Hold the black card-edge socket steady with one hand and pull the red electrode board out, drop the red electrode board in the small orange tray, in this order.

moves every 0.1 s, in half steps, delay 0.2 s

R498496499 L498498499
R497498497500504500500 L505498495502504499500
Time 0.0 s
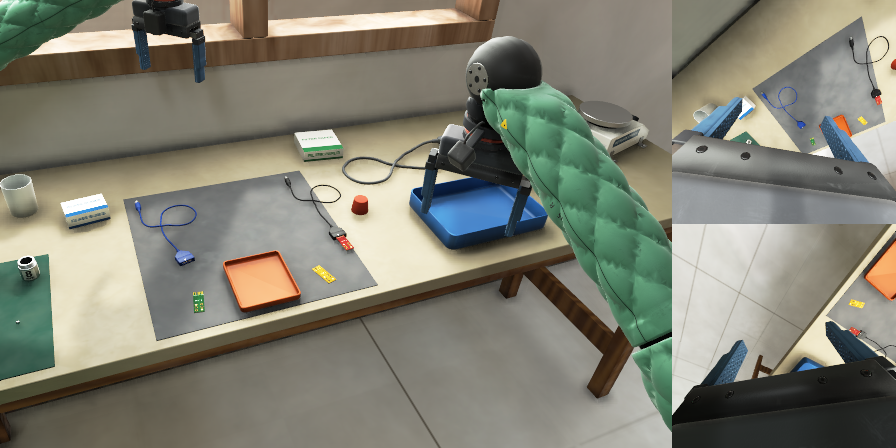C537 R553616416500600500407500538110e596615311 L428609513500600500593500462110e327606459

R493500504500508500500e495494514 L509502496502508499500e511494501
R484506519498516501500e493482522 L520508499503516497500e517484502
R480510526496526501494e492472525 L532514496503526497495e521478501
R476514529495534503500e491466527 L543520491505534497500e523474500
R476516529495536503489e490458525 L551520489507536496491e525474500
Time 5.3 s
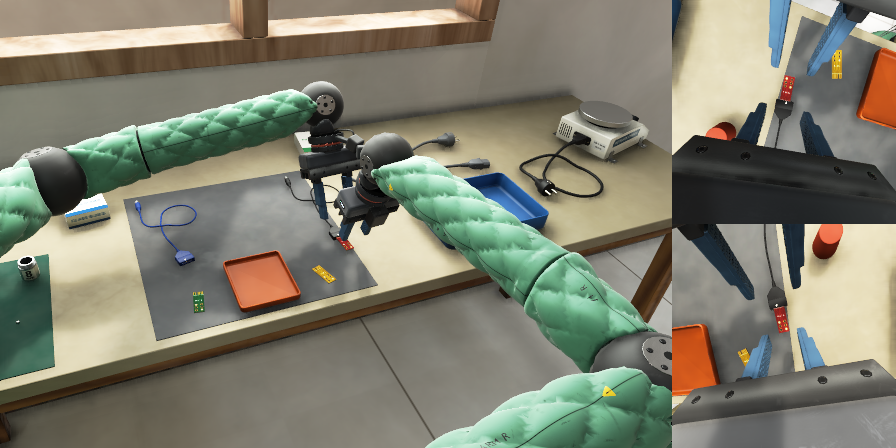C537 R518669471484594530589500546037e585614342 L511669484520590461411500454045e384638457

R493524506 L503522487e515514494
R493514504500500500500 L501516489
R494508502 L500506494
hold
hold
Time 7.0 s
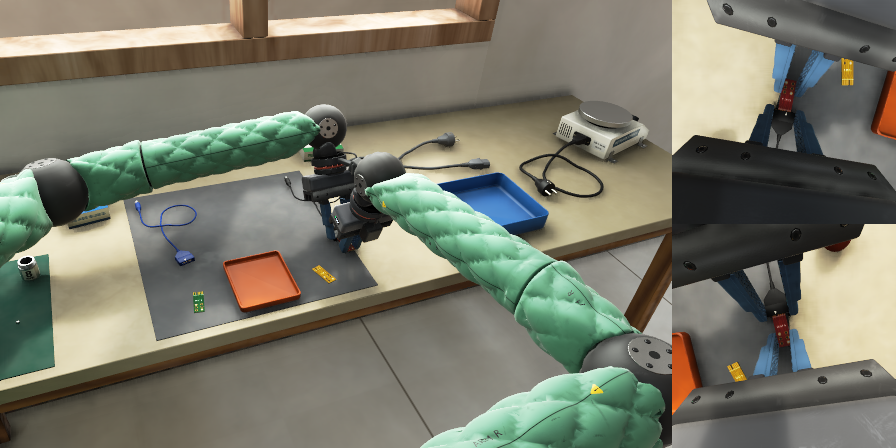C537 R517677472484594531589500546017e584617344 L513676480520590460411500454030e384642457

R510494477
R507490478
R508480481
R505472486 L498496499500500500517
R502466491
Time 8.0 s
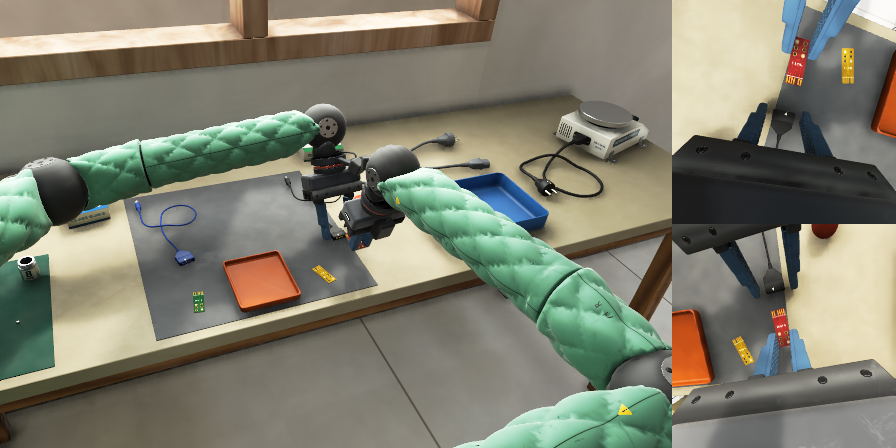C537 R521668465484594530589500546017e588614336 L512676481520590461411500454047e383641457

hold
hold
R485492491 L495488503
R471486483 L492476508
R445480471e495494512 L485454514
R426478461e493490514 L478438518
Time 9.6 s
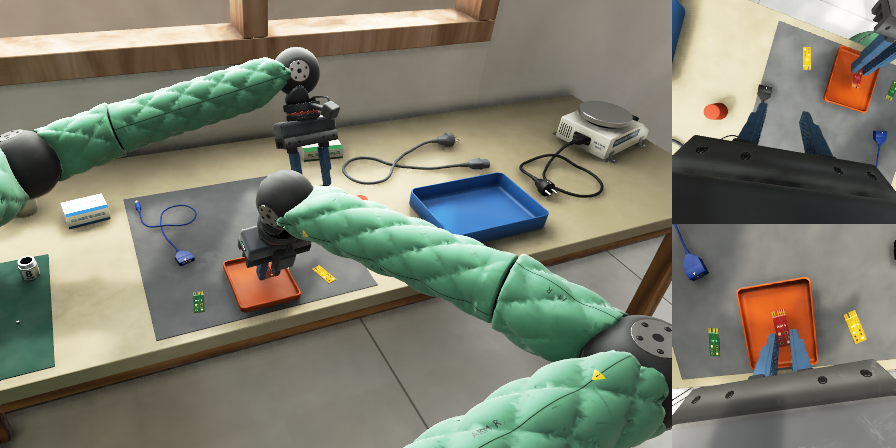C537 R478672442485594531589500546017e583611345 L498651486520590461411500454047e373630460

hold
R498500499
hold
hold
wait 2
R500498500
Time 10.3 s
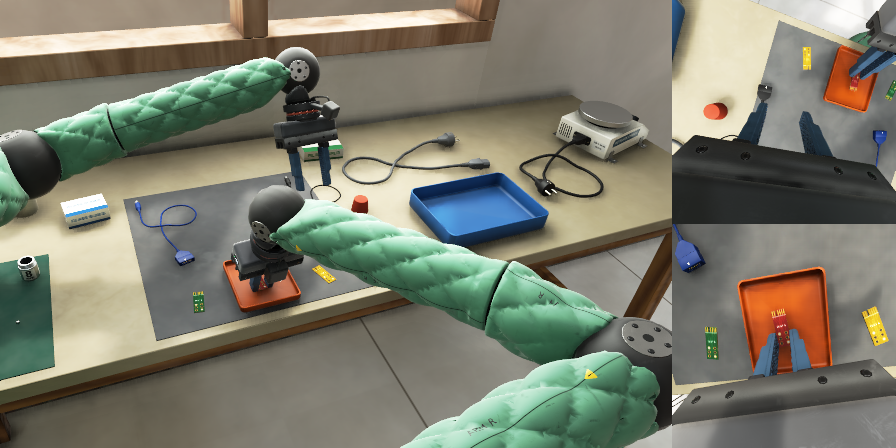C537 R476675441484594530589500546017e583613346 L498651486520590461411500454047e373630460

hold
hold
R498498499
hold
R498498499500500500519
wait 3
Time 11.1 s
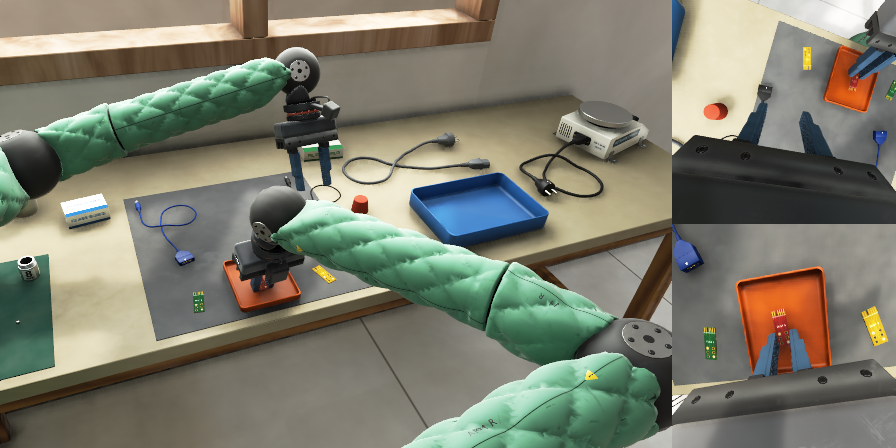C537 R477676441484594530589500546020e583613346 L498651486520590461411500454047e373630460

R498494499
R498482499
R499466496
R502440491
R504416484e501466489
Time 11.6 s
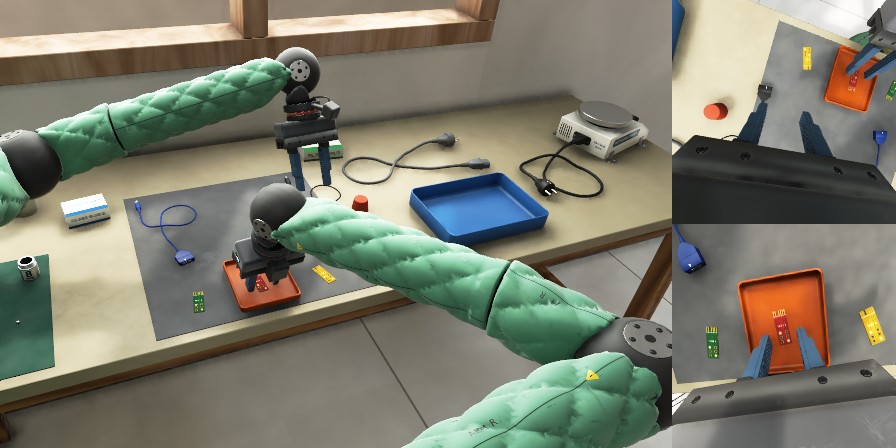C537 R477674441484594530589500546036e583613346 L498651486520590461411500454047e373630460

R505404480e502458485
R507408478e504464483
R508430481e504476484 L498498499
R505452486
R500476494
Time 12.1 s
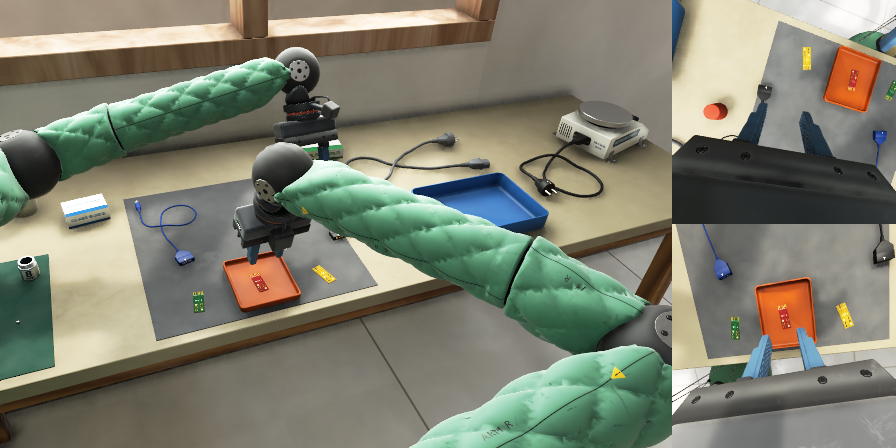C537 R479652437484594531589500546036e585602340 L498651486520590461411500454047e373630460

hold
R498496499
hold
hold
hold
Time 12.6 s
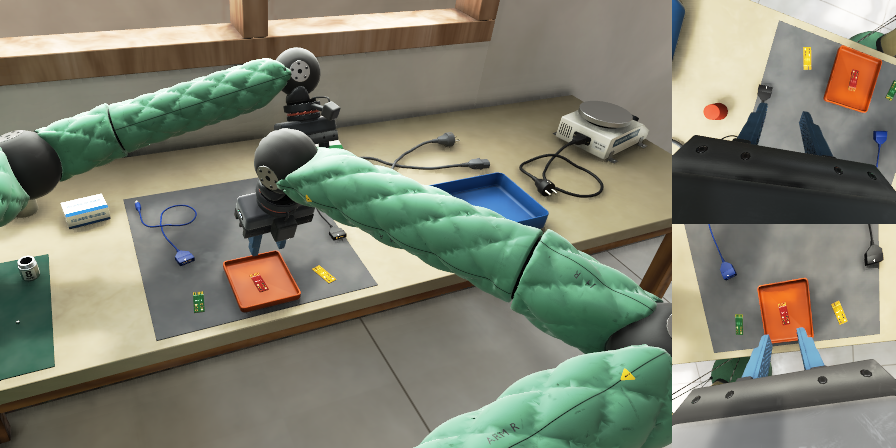C537 R480649436484594530589500546036e585600339 L498651486520590461411500454047e373630460

R496498499
hold
R496498499
hold
hold
hold
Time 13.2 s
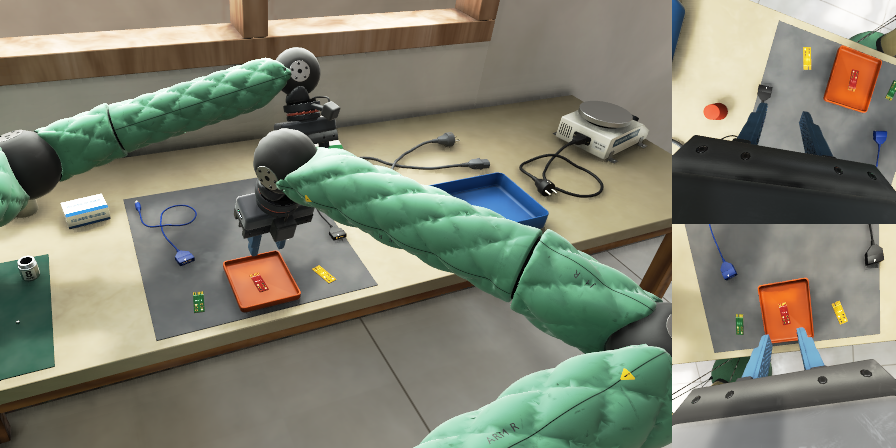C537 R479649436484594530589500546036e585600339 L498651486520590461411500454047e373630460

hold
hold
hold
hold
hold
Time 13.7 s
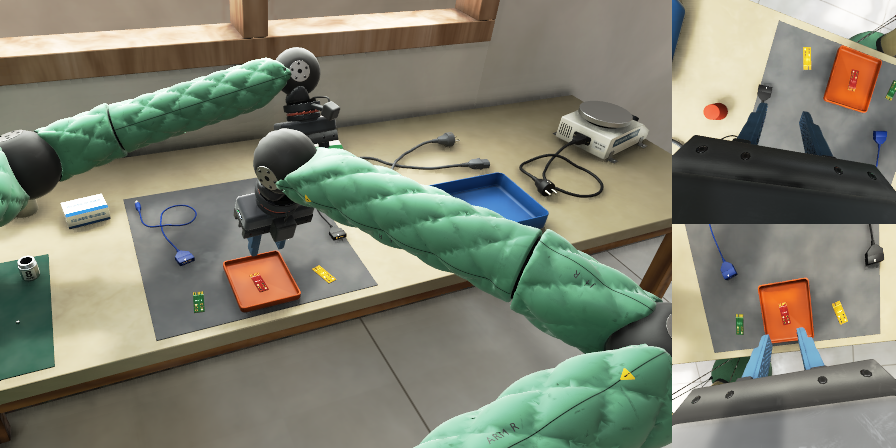C537 R479649436484594530589500546036e585600339 L498651486520590461411500454047e373630460

done
